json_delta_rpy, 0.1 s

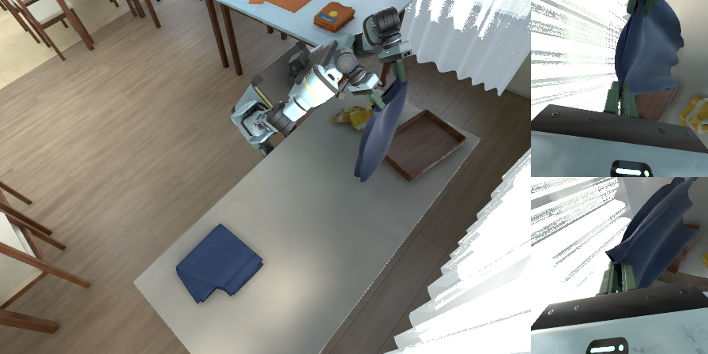R 590 -61 512, 66 17 -73, -75 14 -65, 10. L 591 64 541, 61 -22 -76, -75 16 -65, 6. Base. Camera 943 -878 1404, -43 32 -84, 72 69 -11

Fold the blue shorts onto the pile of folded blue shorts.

{"right": {"grip": 0.06}, "left": {"grip": 0.04}, "base": {"forward": 0.0, "left": -1.1, "turn_left": 0.0}}
